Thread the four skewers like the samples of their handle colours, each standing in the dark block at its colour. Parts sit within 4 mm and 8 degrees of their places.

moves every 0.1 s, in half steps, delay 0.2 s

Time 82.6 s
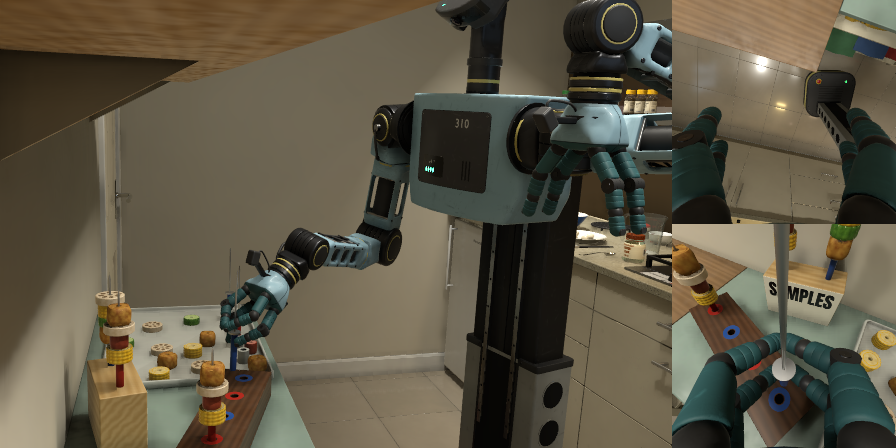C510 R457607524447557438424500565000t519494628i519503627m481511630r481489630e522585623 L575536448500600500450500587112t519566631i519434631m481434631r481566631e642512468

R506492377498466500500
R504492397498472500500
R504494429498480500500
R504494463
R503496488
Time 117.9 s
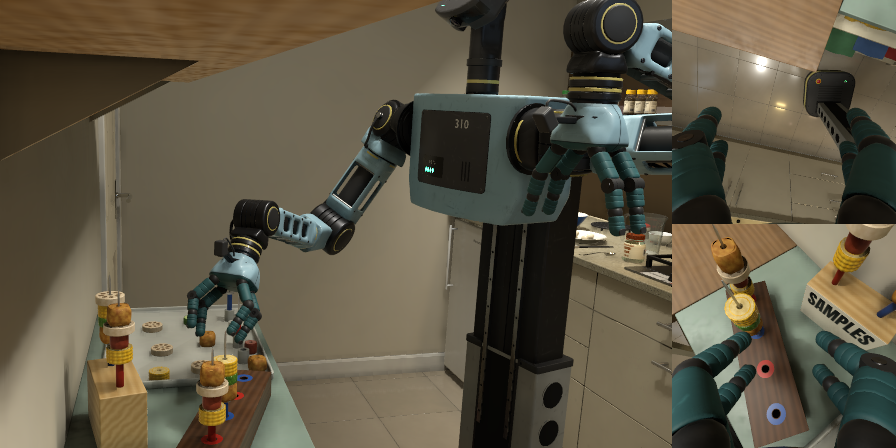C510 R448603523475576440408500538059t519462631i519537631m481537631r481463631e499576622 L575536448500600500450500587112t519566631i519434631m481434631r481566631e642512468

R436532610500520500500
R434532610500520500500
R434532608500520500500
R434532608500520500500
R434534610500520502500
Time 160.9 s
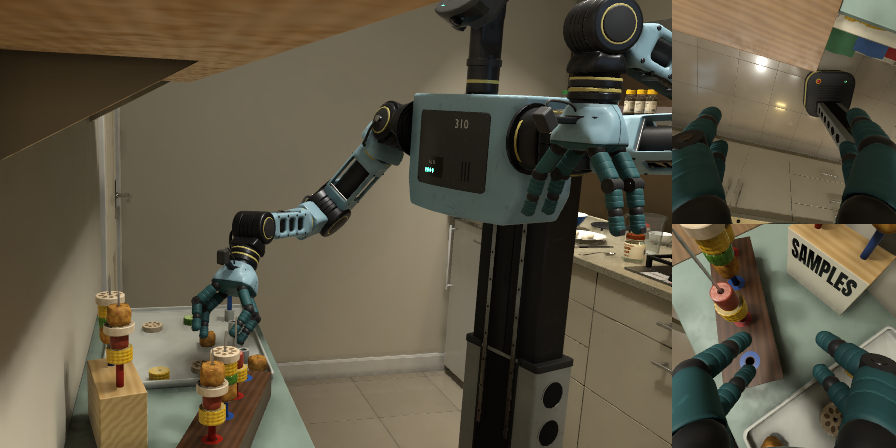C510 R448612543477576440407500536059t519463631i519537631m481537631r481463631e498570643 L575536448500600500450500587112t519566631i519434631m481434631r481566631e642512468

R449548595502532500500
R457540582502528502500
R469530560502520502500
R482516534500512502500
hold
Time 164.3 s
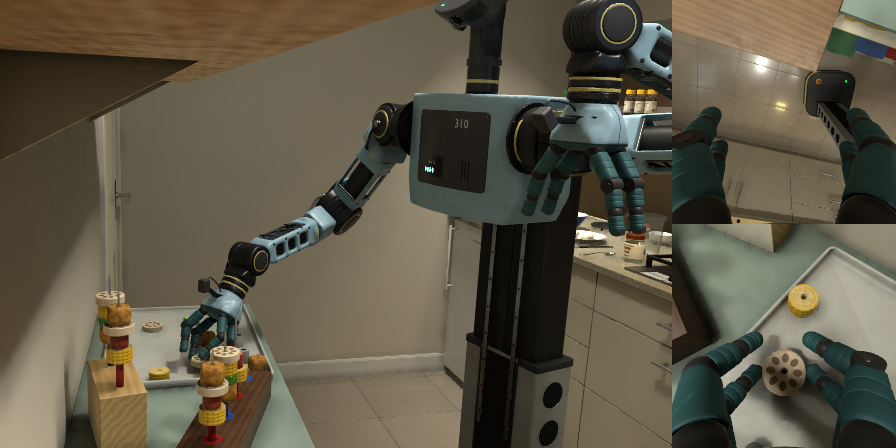C510 R437627562463577447418500558038t519473631i519526630m481530631r481470631e504570650 L575536448500600500450500587112t519566631i519434631m481434631r481566631e642512468

R553406419500484500500m500495500r500504500
R556408415500476500500r500505500
R557408417500468498500m500495499
R559408417500464498500m500495499
R559408417498462498500m500494499r500506499
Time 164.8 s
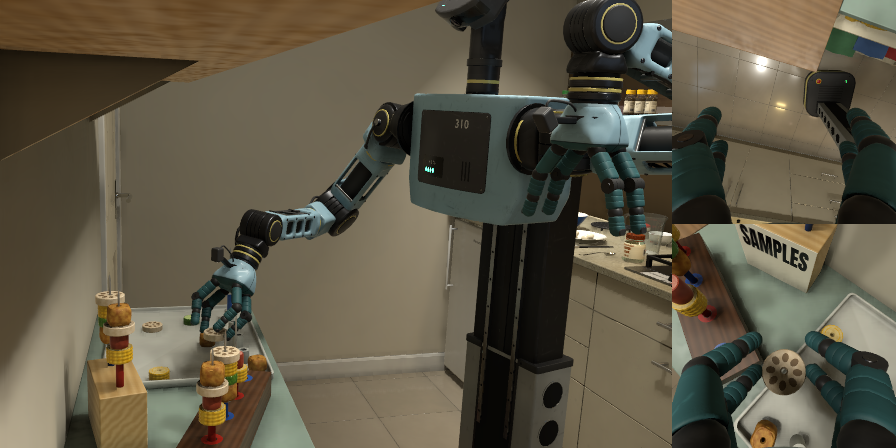C510 R448608546468577445413499550039t519472631i519527631m481529632r481471632e500571644 L575536448500600500450500587112t519566631i519434631m481434631r481566631e642512468

R559408417498460500500
R553416423498462500500
R545428436500468500500m500494498r500507498
R533450458500478498500
R518470478m500493498r500507498
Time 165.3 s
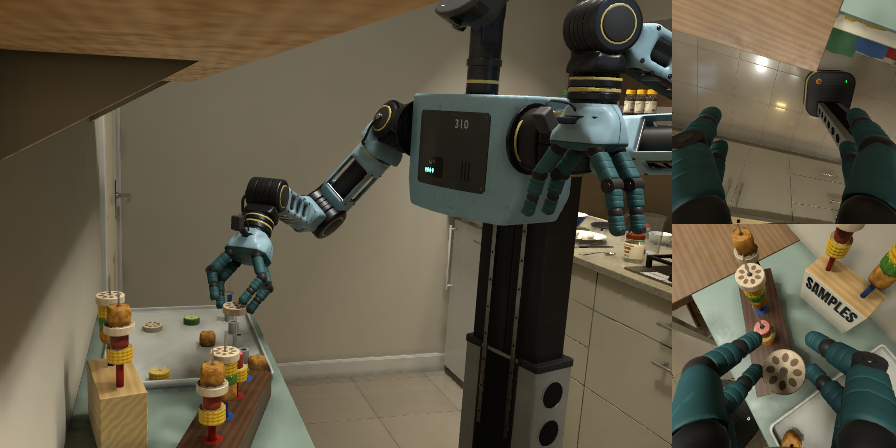C510 R460590529483577438403499525039t519472631i519527631m481529632r481471632e492570631 L575536448500600500450500587112t519566631i519434631m481434631r481566631e642512468

Rr500507498
hold
R500500504500498500500m500492499r500508498
hold
hold
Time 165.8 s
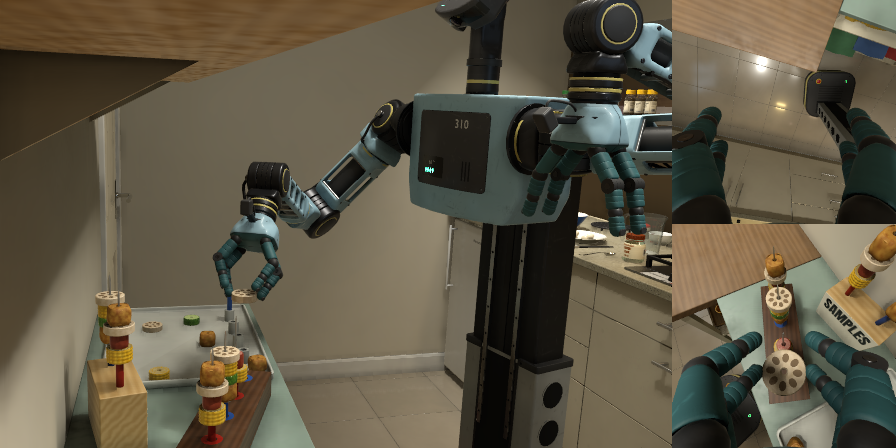C510 R463585524488577437402500518039t519472631i519527631m481529631r481471631e490569628 L575536448500600500450500587112t519566631i519434631m481434631r481566631e642512468

hold
R497498472m500491498r500508498
R492498445r500509498
R490502431m500490498
R491506437
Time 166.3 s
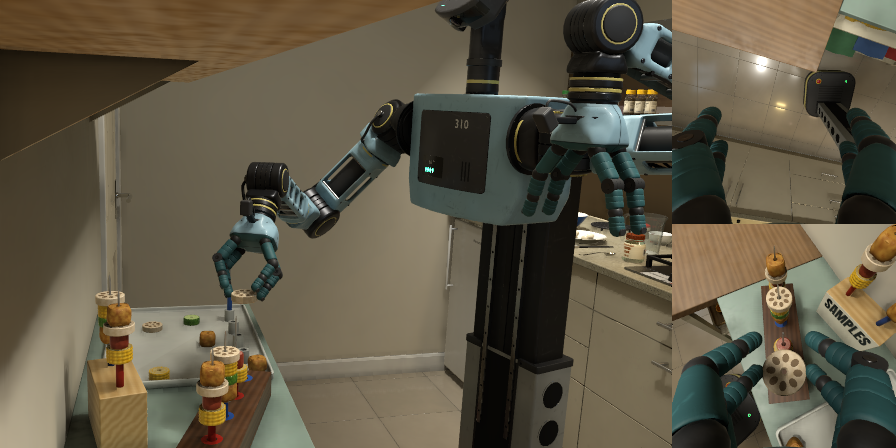C510 R462585522489577437402500518039t519472631i519527631m481529631r481471631e489569624 L575536448500600500450500587112t519566631i519434631m481434631r481566631e642512468

R495510458
R498514482m500490498
R500518498r500510499
R500528504m500489498
R500552504
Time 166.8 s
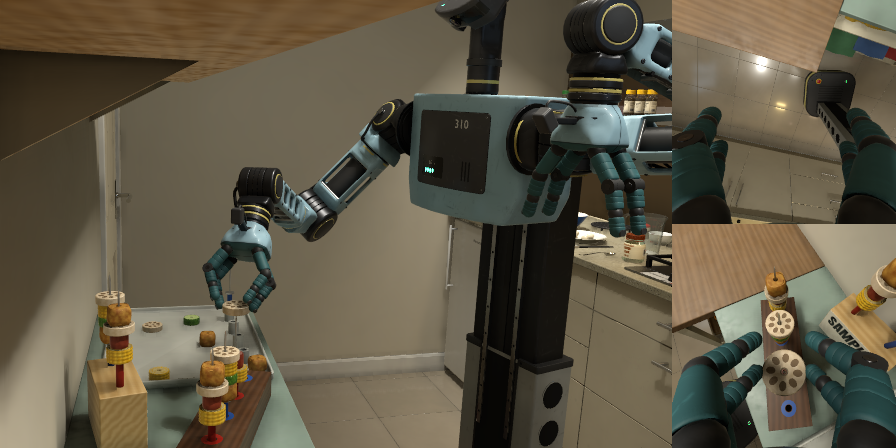C510 R461587512489577437402500518039t519472631i519527631m481529631r481471631e489569616 L575536448500600500450500587112t519566631i519434631m481434631r481566631e642512468

R500574502e516514512
R502582504m500489498r500511498e518514512
R500574504
R501550506m500489498
Rr500512497
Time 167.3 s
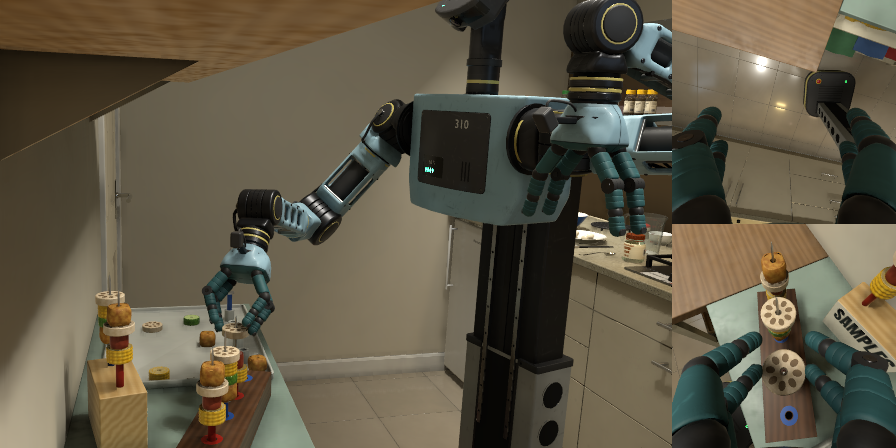C510 R461600512489577437402500518039t519472631i519527631m481528631r481471632e492571618 L575536448500600500450500587112t519566631i519434631m481434631r481566631e642512468

hold
Rm500488498
Rr500512497
Rr500513497
Rt500492500i500508500m500497499r500504498
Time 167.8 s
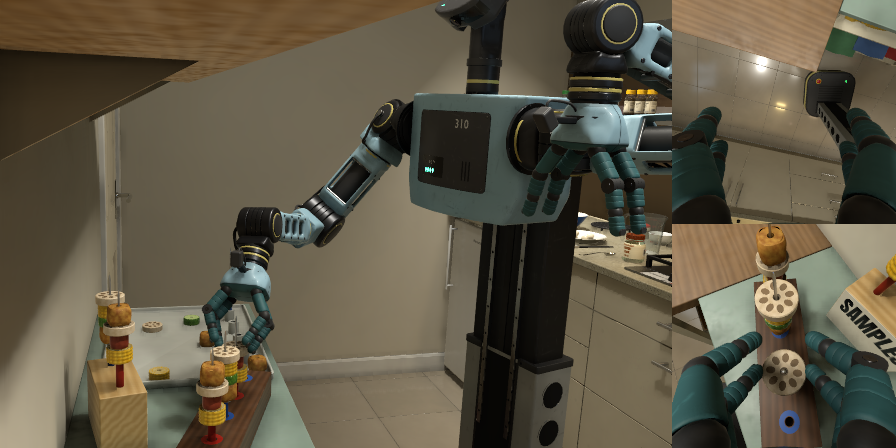C510 R461604512489577437402500518039t519472631i519527631m481529631r481471631e493572618 L575536448500600500450500587112t519566631i519434631m481434631r481566631e642512468

Rm500498499r500502498
Rm500499498r500501498
Rm500500499r500500499
Rm500501499r500499500
Rm500501500r500499500
R503490512m500502500r500498500
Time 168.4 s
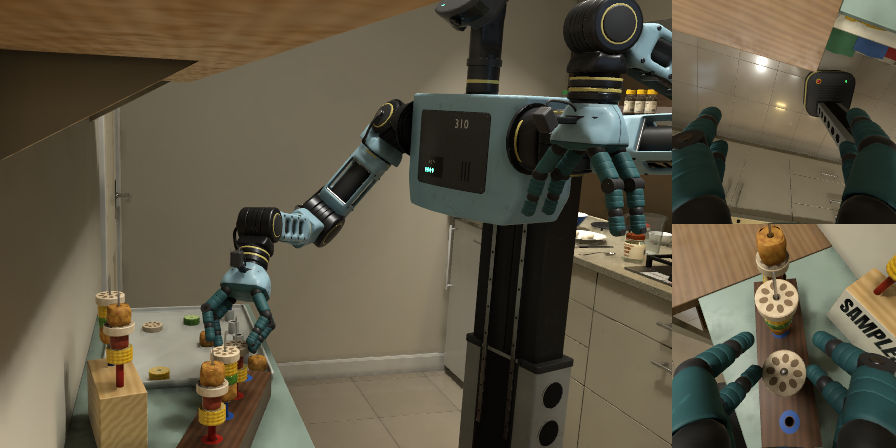C510 R461604512489577437402500518054t519465631i519535631m481530630r481470630e493572618 L575536448500600500450500587112t519566631i519434631m481434631r481566631e642512468

R508478531m500503500r500496500
R507466560m500504501r500496501
R500460589m500504501r500496501
R489468610
R476486620
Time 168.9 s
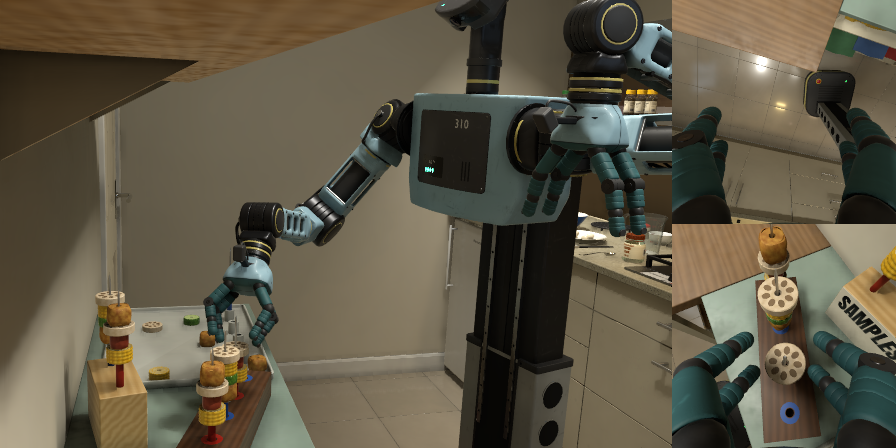C510 R462601518488577437402500518054t519465631i519535631m481533631r481466630e493571626 L575536448500600500450500587112t519566631i519434631m481434631r481566631e642512468

R464506621500504500500
R458518620500508500500
R456528620500516500500
R455534618500522500500e525462592
R457538618500526500500
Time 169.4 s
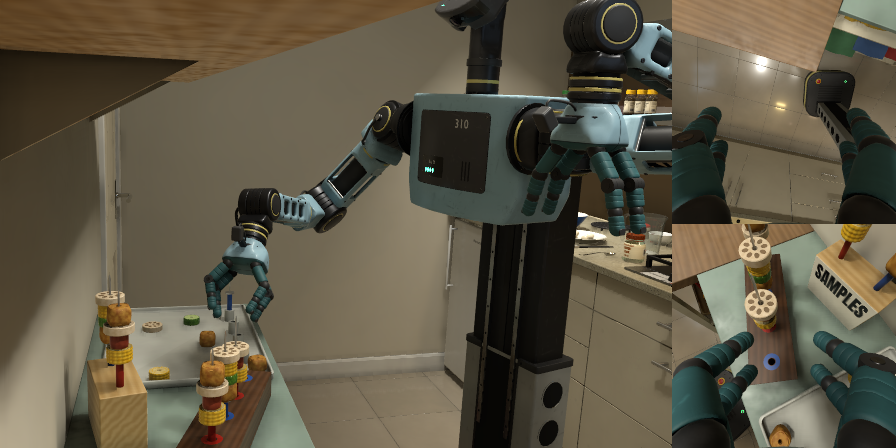C510 R455600542487577437402500521054t519465631i519535631m481535631r481465631e496566647 L575536448500600500450500587112t519566631i519434631m481434631r481566631e642512468

R457542616500530500500
R459544614500534500500
R457546612502536500500
R457548612502536500500
R459548612502536500500
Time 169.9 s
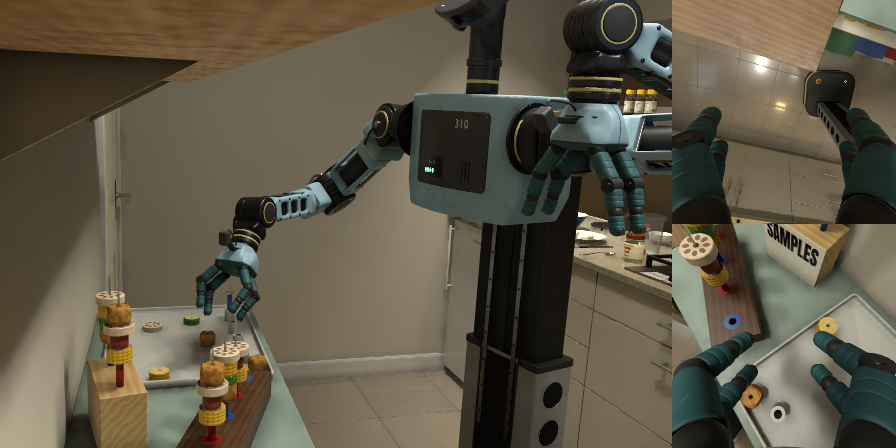C510 R446608565474576441408500540054t519465631i519535631m481535631r481465631e502559663 L575536449500600500450500587112t519566631i519434631m481434631r481566631e642512468

R459548612500536502500
R459548612500538502500
R464544603500534502500
R470536586502530502500
R479524561502520500500
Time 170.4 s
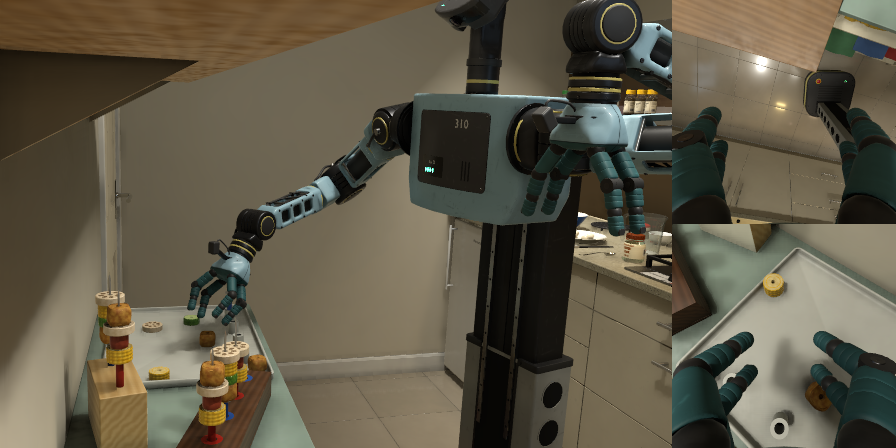C510 R436618588460576449422501562054t519465631i519535631m481535631r481465631e509555670 L575536449500600500450500587112t519566631i519434631m481434631r481566631e642512468

R488514534502512500500
R496506515
hold
hold
hold
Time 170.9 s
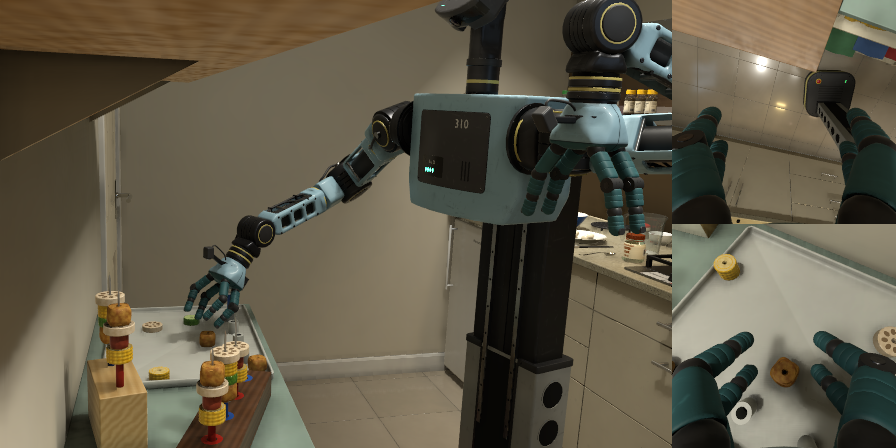C510 R432623598455577455429500571054t519465631i519535631m481535631r481465631e511555671 L575536449500600500450500587112t519566631i519434631m481434631r481566631e642512468

hold
hold
R502498500
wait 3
R502522500
R502546500
R502558500
R502554502
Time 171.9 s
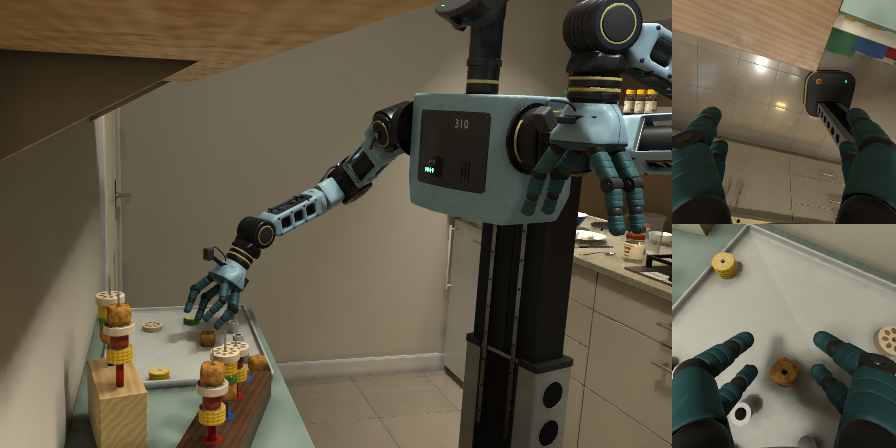C510 R432626598455577455430500571054t519465631i519535631m481535631r481465631e511556670 L575536449500600500450500587112t519566631i519434631m481434631r481566631e642512468

R502536502
hold
hold
hold
hold
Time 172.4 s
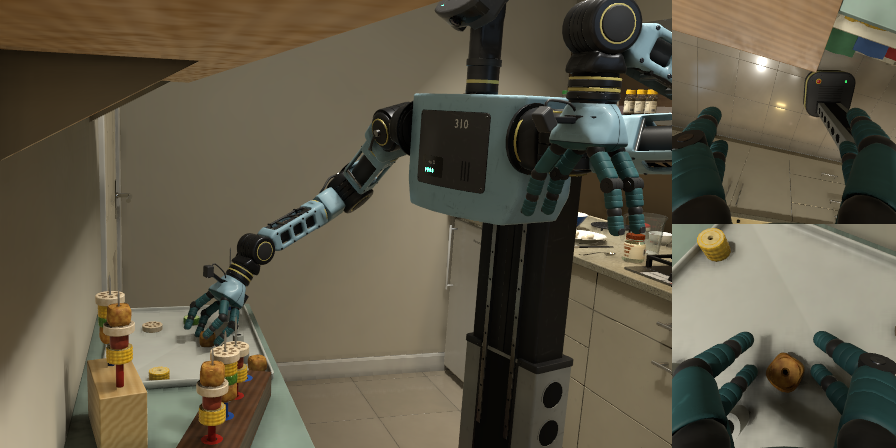C510 R432633598455577455430500571054t519465631i519535631m481535631r481465631e511560667 L575536449500600500450500587112t519566631i519434631m481434631r481566631e642512468

Rt500512500i500488500m500488500r500512500
hold
Rt500512500i500488500m500488500r500512500
Rt500503499i500495499m500494499r500505499
Rt500512497i500482495m500481494r500518495
Rt500504499i500494498m500493498r500506498
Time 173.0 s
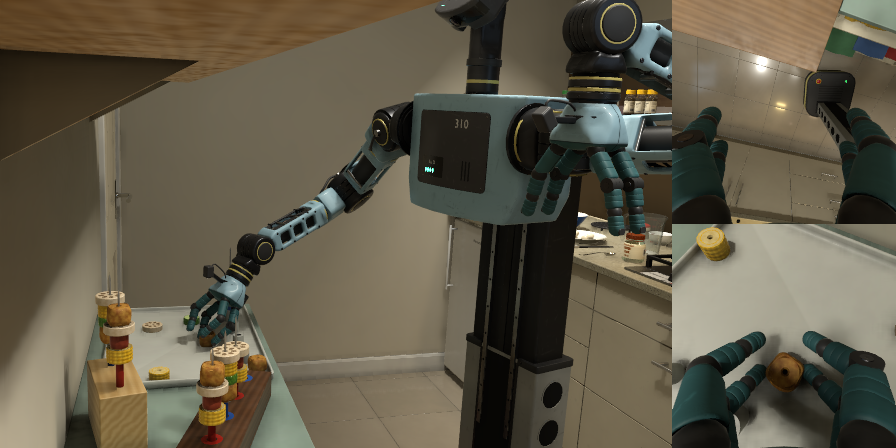C510 R432633598455577455430500571031t519477631i519523631m481524631r481476631e511560667 L575536449500600500450500587112t519566631i519434631m481434631r481566631e642512468

Rt500513496i500482493m500479492r500521493
Rt500516493i500476488m500468485r500533485
R500486500t500513494i500480491m500471487r500530487
R502462498t500490504i500514506m500499501r500501501
R508440483500498500500r500501501
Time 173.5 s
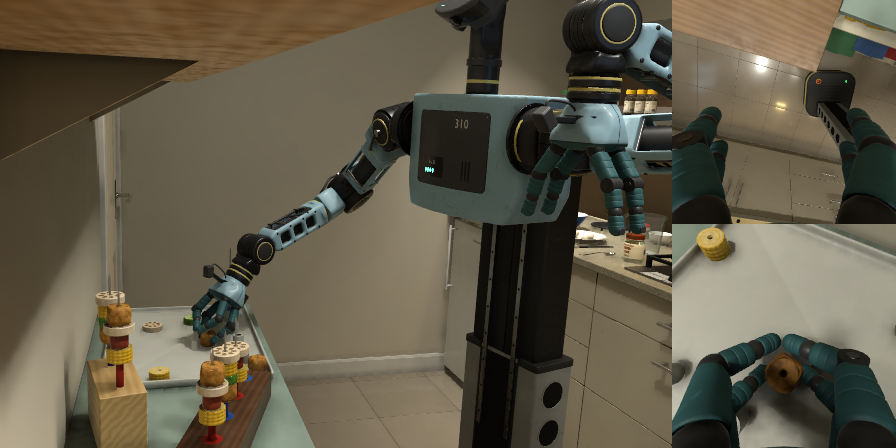C510 R432633598455577455430500571000t519492626i519503624m481521630r481479631e511560667 L575536449500600500450500587112t519566631i519434631m481434631r481566631e642512468

R523428453500496500500e497486510
R534426426498492500500r500504500
R541430405498490502500r500504499
R544436396498490500500m500496499r500505499
R546440392500488500500
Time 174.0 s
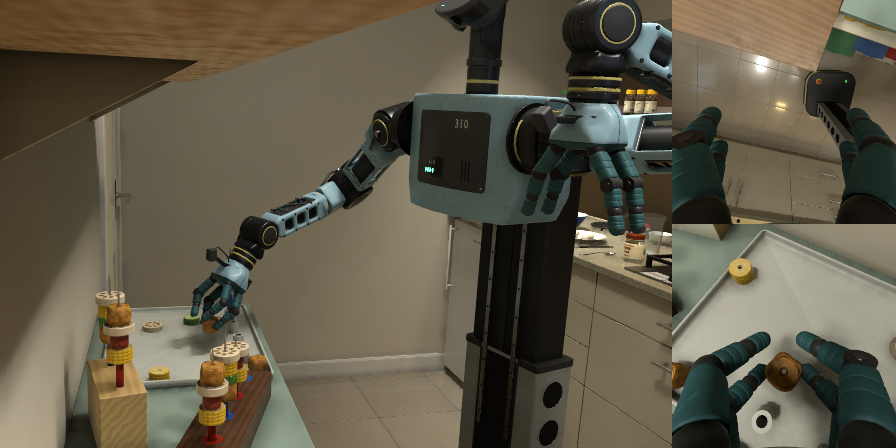C510 R437619588456577453427500569024t519480631i519520631m481523632r481477632e511559668 L575536449500600500450500587112t519566631i519434631m481434631r481566631e642512468

R546440392500488500500m500495499
R548440392500488500500r500505498
R548440394498490500500m500494498r500506498
R548440394498490500500
R548440394498488500500r500506498e469532425
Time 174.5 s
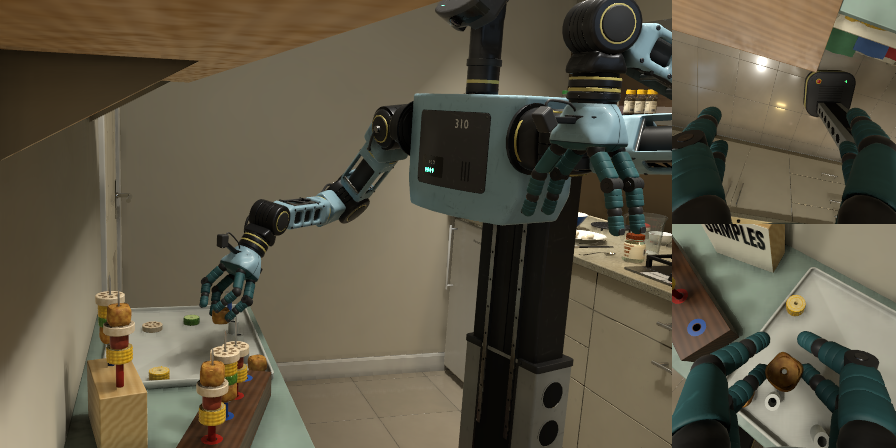C510 R446607565459577450422499563024t519480631i519520631m481523632r481478632e508567658 L575536448500600500450500587112t519566631i519434631m481434631r481566631e642512467

R548440392500488500500m500493498r500507498e464528418
R546440392500488500500
R548440394500488500500
R548440394498488500500m500492498
R548440394498488498500r500508498
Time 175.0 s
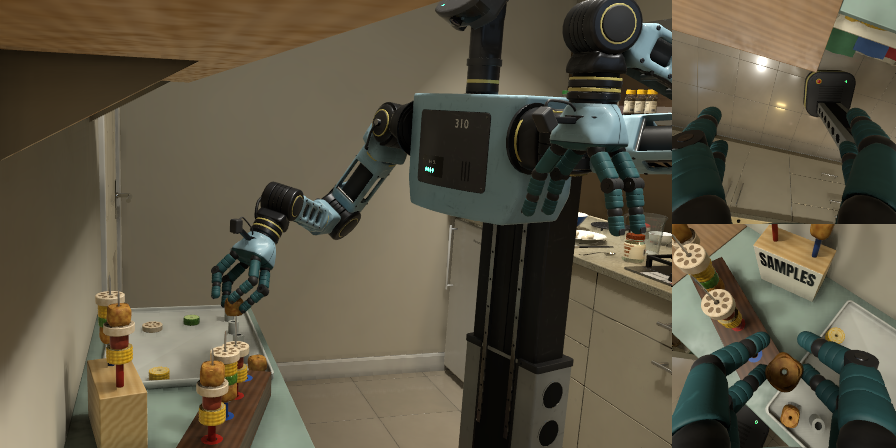C510 R456595542463577448418499557024t519480631i519520631m481522631r481478631e502574640 L575536448500600500450500587112t519566631i519434631m481434631r481566631e642512468

R543444402498490498500
R537452419498492500500m500491498
R526466445500494500500
R515480472r500509497
Rm500491497
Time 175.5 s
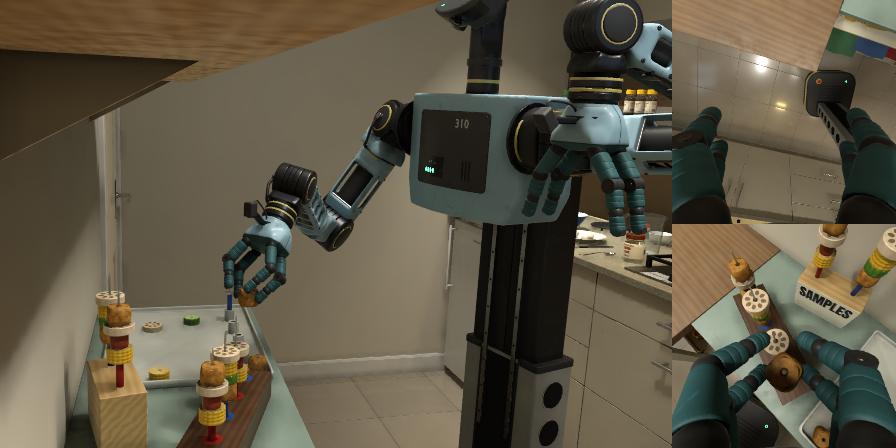C510 R465584523467577445414500551024t519480631i519520631m481522631r481478631e498575621 L575536448500600500450500587112t519566631i519434631m481434631r481566631e642512468

Rm500490497r500510497
hold
hold
R502500502
Rm500489497r500511497
hold
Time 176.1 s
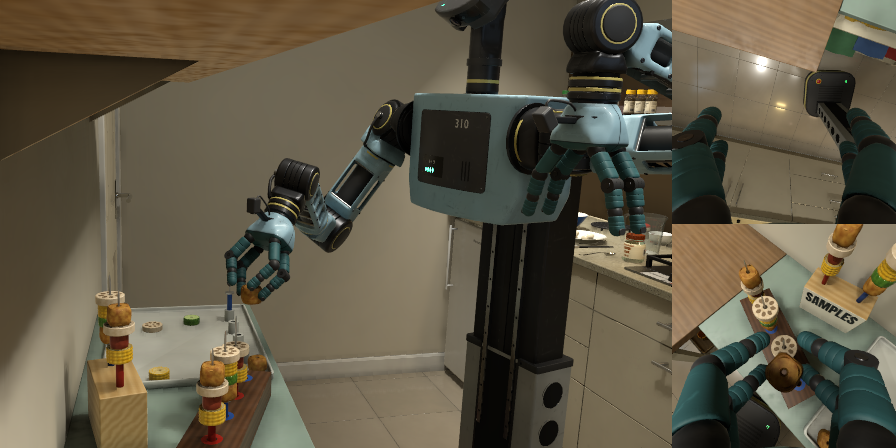C510 R465583521468577445414500550024t519480631i519520631m481522631r481478631e497575619 L575536448500600500450500587112t519566631i519434631m481434631r481566631e642512468

R500500504
hold
Rr500512497
Rm500488496
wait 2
R488498481r500513496
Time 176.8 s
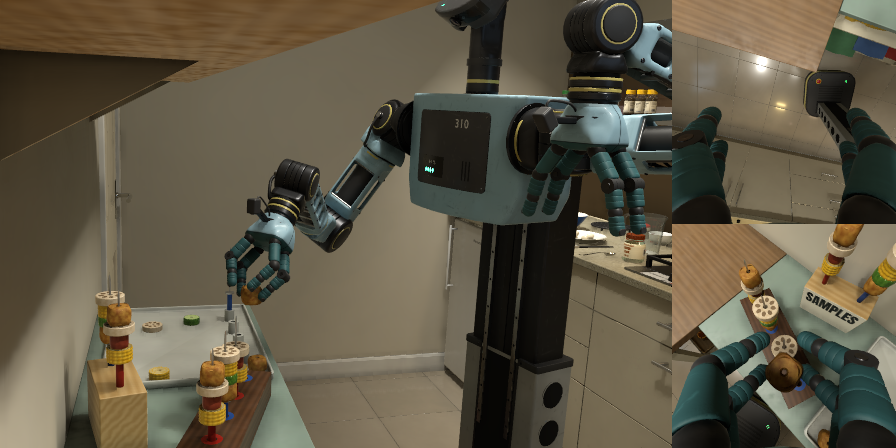C510 R465584521468577445414500550024t519480631i519520631m481522631r481478631e498575619 L575536448500600500450500587112t519566631i519434631m481434631r481566631e642512468

R475500461m500488496e484488464
R470502449r500514496
R473506455m500487496
R483510472
R493514489
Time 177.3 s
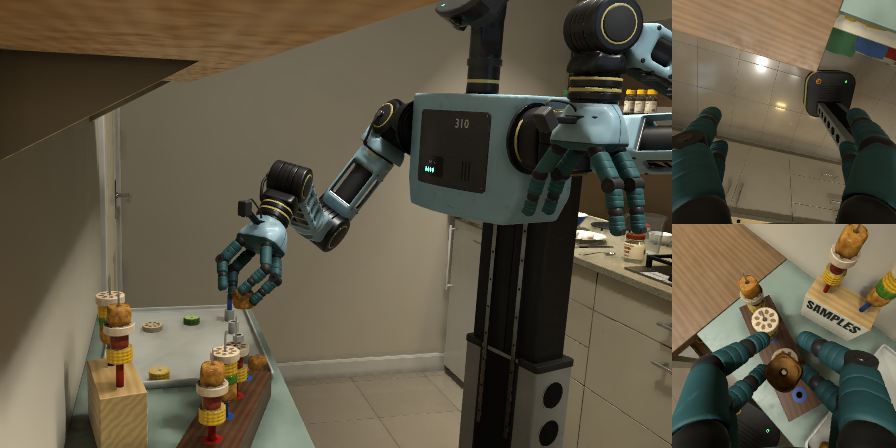C510 R461584514468577445414500550024t519480631i519520631m481521631r481478631e495573613 L575536448500600500450500587112t519566631i519434631m481434631r481566631e642512468

R498520500r500515496
R500526504
R500544504m500486496
R500560504r500515495
R500564504r500516495
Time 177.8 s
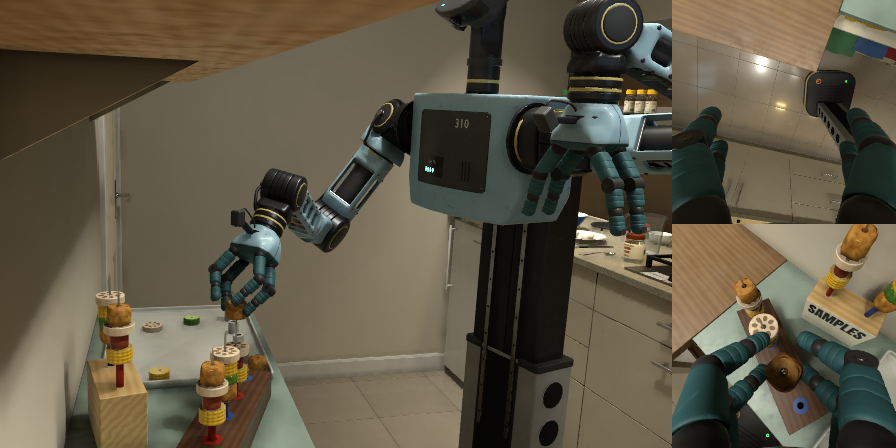C510 R460589512468577445414500550024t519480631i519520631m481522631r481478632e496574612 L575536448500600500450500587112t519566631i519434631m481434631r481566631e642512468

R500558504
R500538504
Rm500485496
Rr500516494
hold
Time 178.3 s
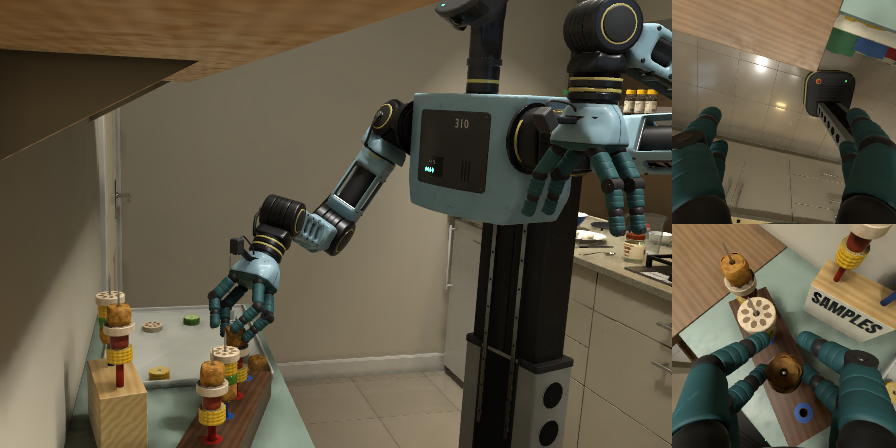C510 R460600512468577445414500550024t519480631i519520631m481522631r481478632e499576614 L575536448500600500450500587112t519566631i519434631m481434631r481566631e642512468

hold
Rm500484495r500516494
hold
R500496504m500483494
hold
hold
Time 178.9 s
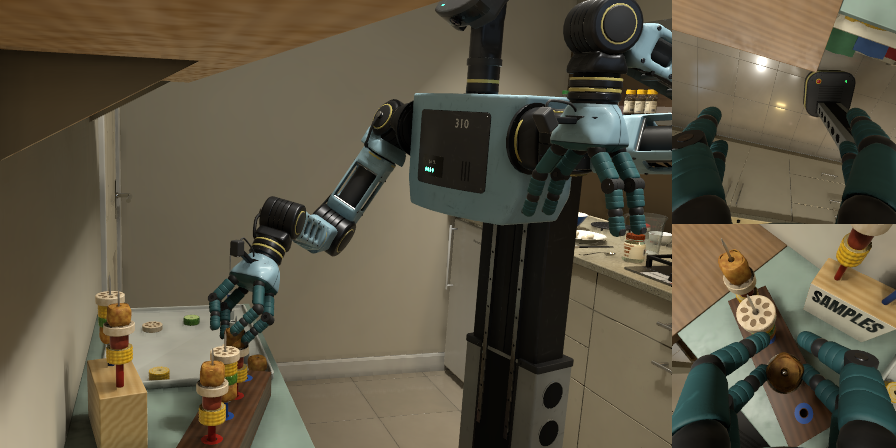C510 R460600512468577445414500550024t519480631i519520631m481522632r481479631e499576614 L575536448500600500450500587112t519566631i519434631m481434631r481566631e642512468

Rm500482494
Rr500517494
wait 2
Rt500491500i500509500m500491496r500507496
Rm500493496r500506496
Rt500492500i500508500m500494496r500505496
Rm500496497r500504497
Rm500497498r500503498
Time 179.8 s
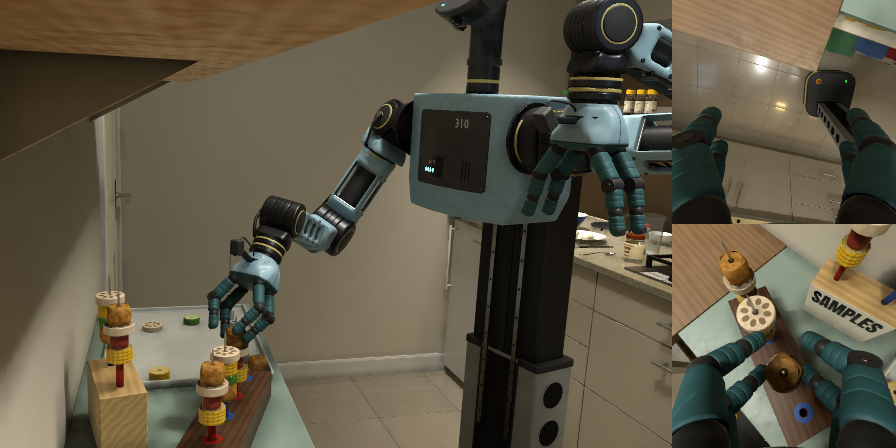C510 R460599512468577445414500550038t519472631i519527631m481522630r481477630e499576614 L575536448500600500450500587112t519566631i519434631m481434631r481566631e642512468

Rm500499499r500502499
R505490511m500500499r500501500
R515474528m500501500r500499501
R523466558498500500500m500502500r500498501e500502552
R524466588496500502500m500503501r500497501e504500584
R517482615496500502500m500505502r500496501
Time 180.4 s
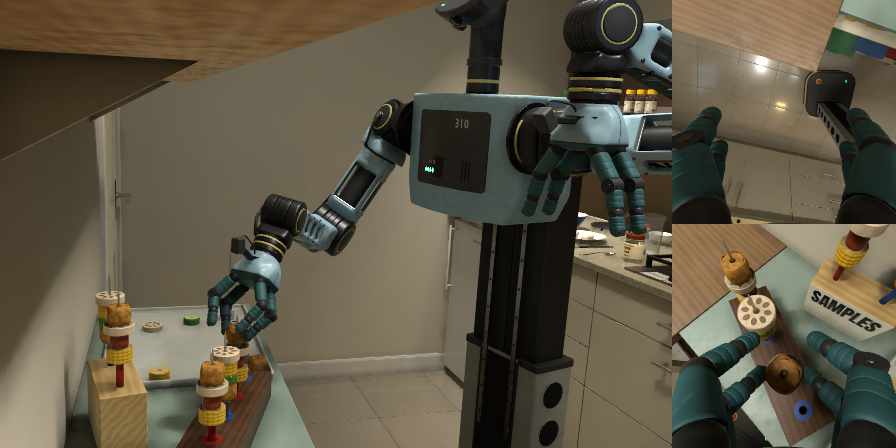C510 R462596516468577445414500550043t519470631i519529631m481524629r481476630e499576618 L575536448500600500450500587112t519566631i519434631m481434631r481566631e642512468

R505502628494500503500m500505502r500496501
R495520633494500503500r500496501
R490528634494504503500
R490530634495508505500
R488530634495514505500m500501500
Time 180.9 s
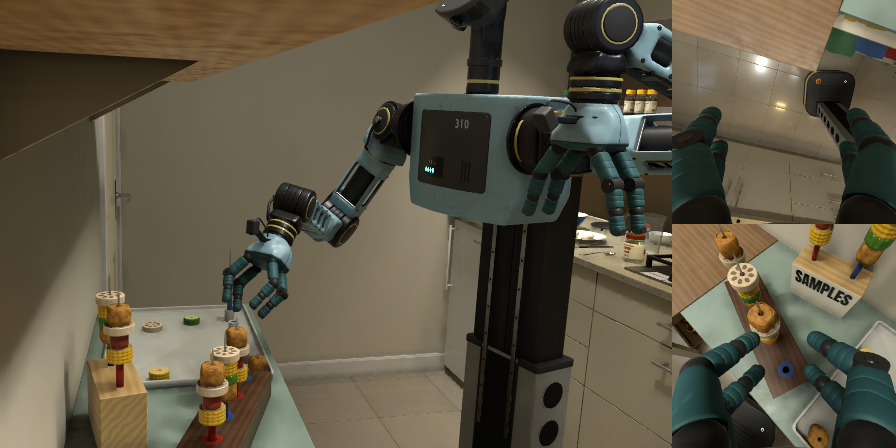C510 R463596538466574442414500551043t519470631i519529631m481529631r481472631e504573644 L575536448500600500450500587112t519566631i519434631m481434631r481566631e642512468

R490530634495518505500e552432621
R490530634495524505500e559428608
R489530632495530507500e571434590
R487530632495536507500e587450570
R487530630495540507500e603466550
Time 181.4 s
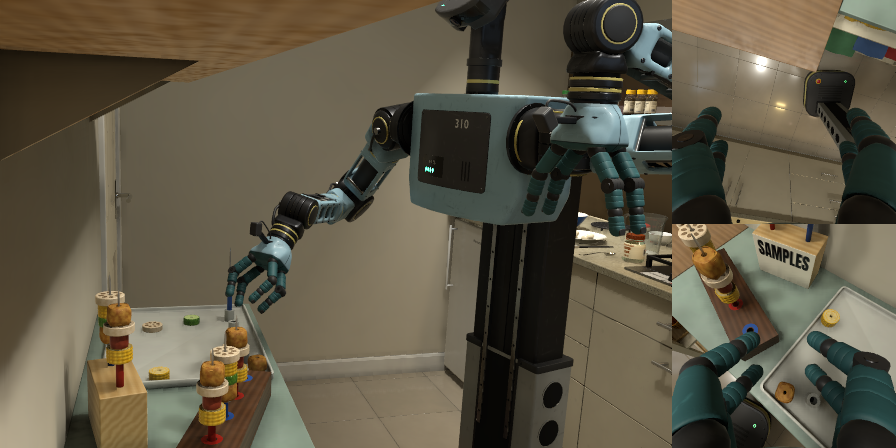C510 R459603568456570444422501562043t519470631i519529631m481529631r481471631e516560669 L575536449500600500450500587112t519566631i519434631m481434631r481566631e642512468

R487532632495542507500e615480533
R490532634497544508500e623488516
R490532636497546508500e623494502
R490532636499546508500
R488534636499546508500
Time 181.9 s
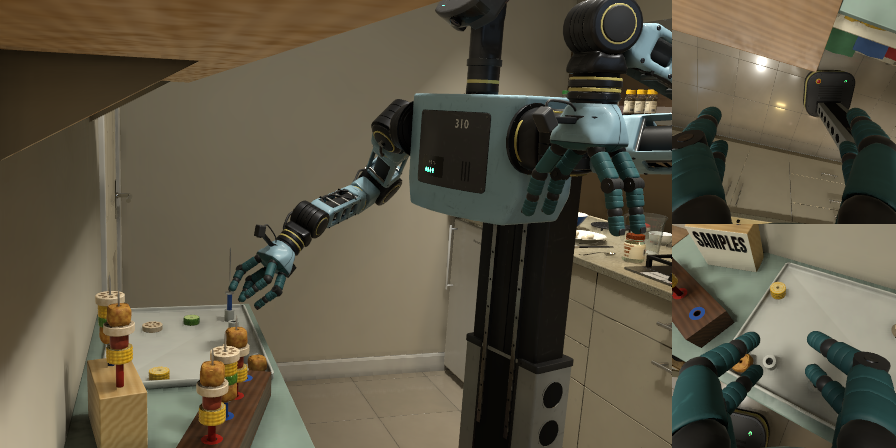C510 R456608592440566454440501580043t519470631i519529631m481530631r481470631e537555676 L575536449500600500450500587112t519566631i519434631m481434631r481566631e642512468

R488534636499546508500
R490534636499546508500
R490532634499546508500e577518457
R491532634499546508500e565522452
R492530622499542508500e551526452
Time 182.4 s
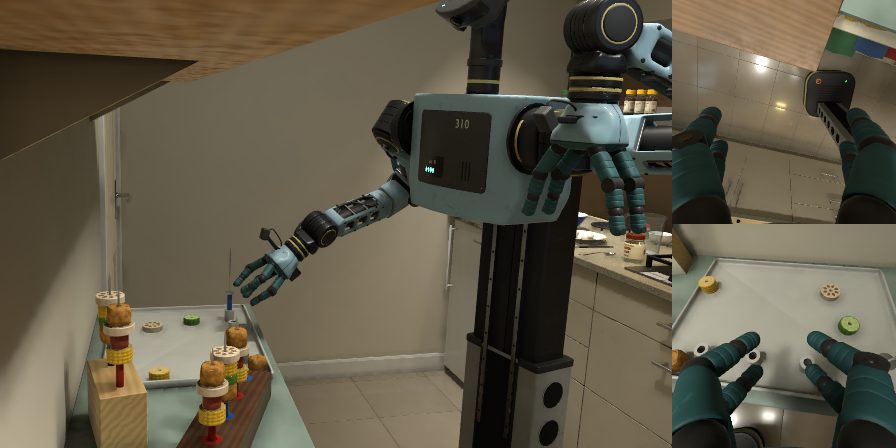C510 R453615620425561474468501595043t519470631i519529631m481530631r481470631e557556671 L575536449500600500450500587112t519566631i519434631m481434631r481566631e642512468

R492526604501536508500e539526455
R494520573501526506500
R497512543
R500506520
R501502508502504500500
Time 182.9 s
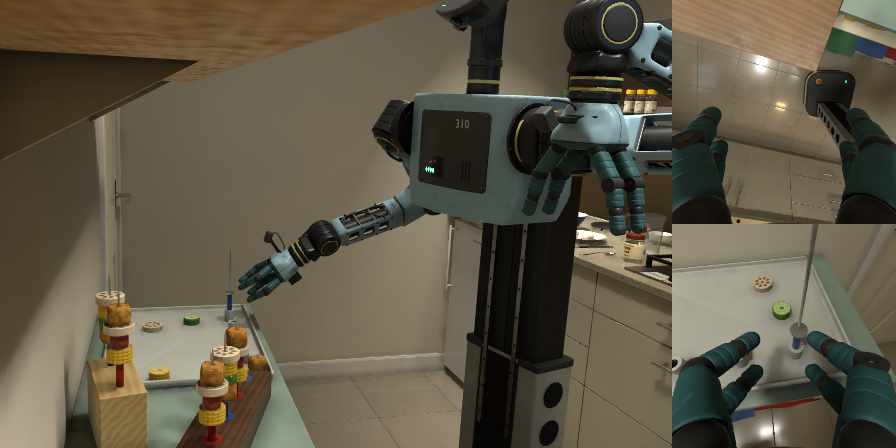C510 R451619642418557493492501600043t519470631i519529631m481530631r481470631e564559664 L575536449500600500450500587112t519566631i519434631m481434631r481566631e642512468

hold
hold
hold
hold
hold
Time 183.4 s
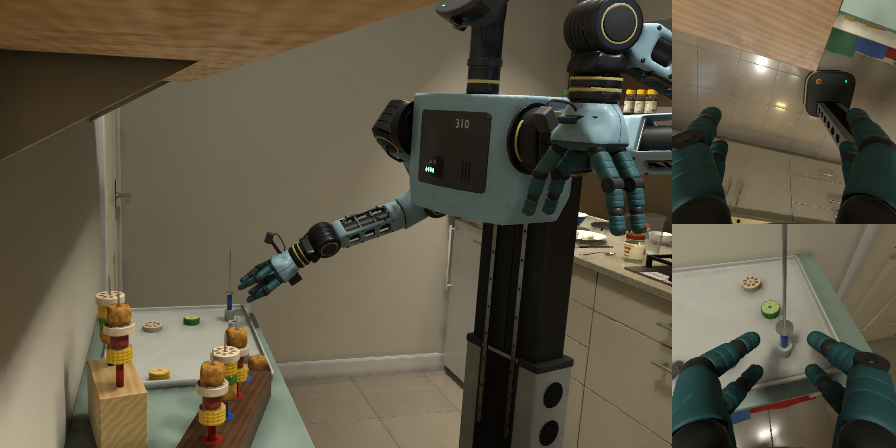C510 R451620643418557495494500600043t519470631i519529631m481530631r481470631e565560664 L575536449500600500450500587112t519566631i519434631m481434631r481566631e642512468

R498502500
hold
R498502498
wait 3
R482506502
R464510502
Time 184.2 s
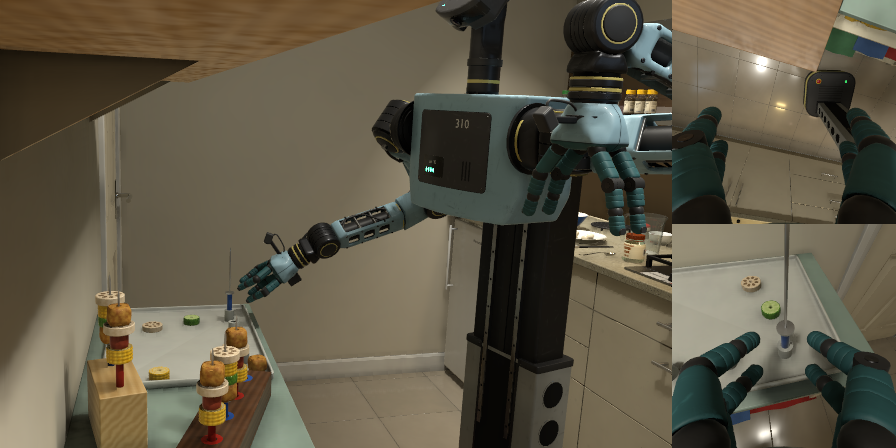C510 R451620643418557496494500600043t519470631i519529631m481530631r481470631e564561663 L575536449500600500450500587112t519566631i519434631m481434631r481566631e642512468

R446512502
R442510501
R448506500
R458502501
hold
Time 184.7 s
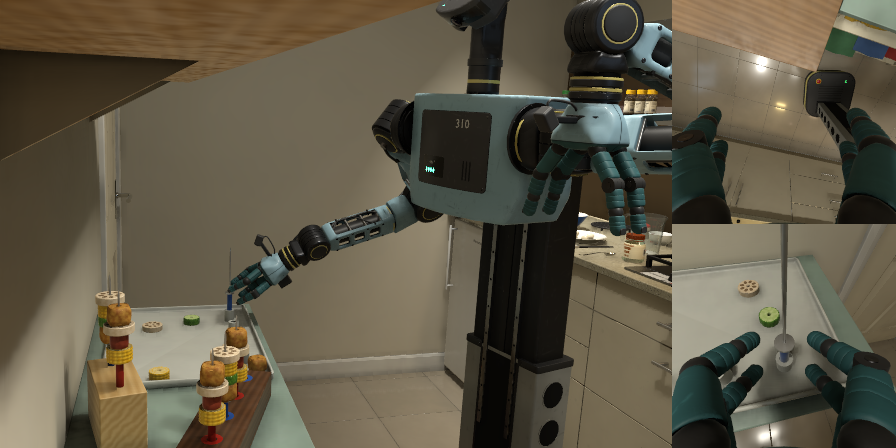C510 R441622643418557495494500600043t519470631i519529631m481530631r481470631e555565664 L575536449500600500450500587112t519566631i519434631m481434631r481566631e642512468

R488498501
hold
hold
hold
Rt500506500i500494500m500494500r500506500
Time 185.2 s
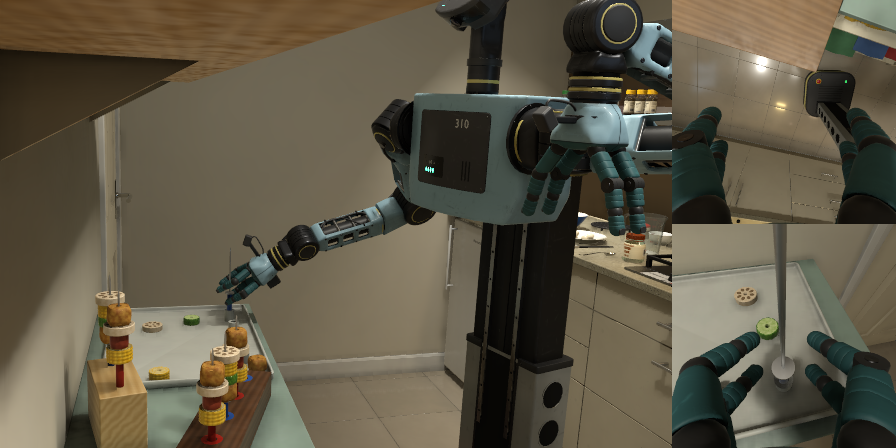C510 R438622643418557495494500600043t519470631i519529631m481530631r481470631e552565665 L575536449500600500450500587112t519566631i519434631m481434631r481566631e642512468

Rt500512500i500488500m500488500r500512500
Rt500512500i500488500m500488500r500512500
Rt500512500i500488500m500488500r500512500
Rt500504500i500496500m500496500r500504500
Rt500507498i500488496m500488496r500512496
Rt500504500i500495500m500495500r500505500
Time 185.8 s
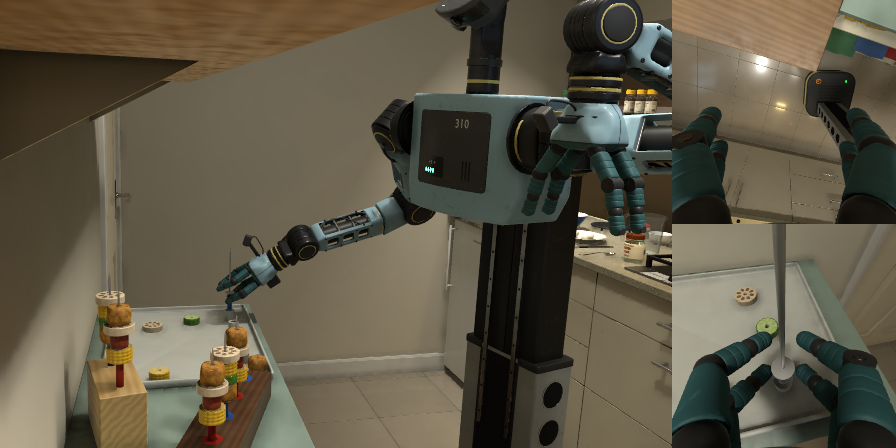C510 R438622643418557495494500600016t519484631i519516631m481517631r481483631e552565665 L575536449500600500450500587112t519566631i519434631m481434631r481566631e642512468

hold
Rt500503499i500495498m500494498r500506498
Rt500512494i500481490m500479489r500521489
R500496500t500519488i500471480m500468479r500532479
R500476500t500514491i500478485m500472482r500528482
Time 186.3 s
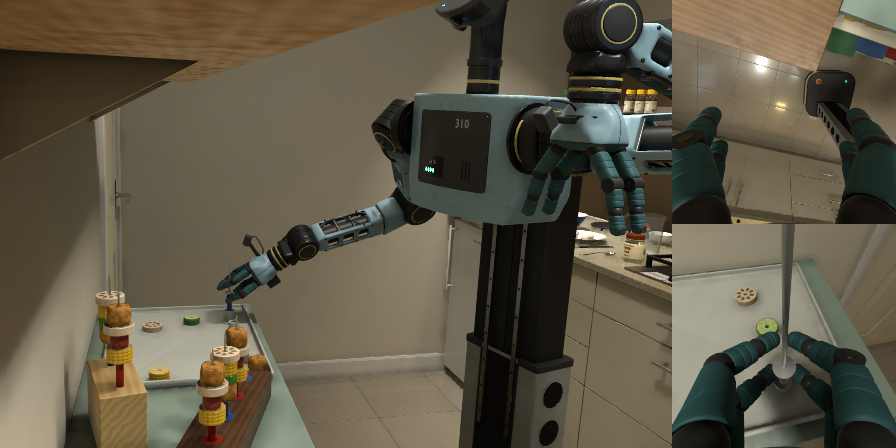C510 R438622643418557495494500600003t519490630i519509630m481512631r481488631e552565665 L575536449500600500450500587112t519566631i519434631m481434631r481566631e642512468

R502450496t500513493i500480487e503476522
R505430477t500515492i500478485m500469480r500531480
R510428450t500516491i500476483m500467478r500533478
R516446416498496500500t500517490i500475482m500467477r500533477
R521468391498490500500e507526471
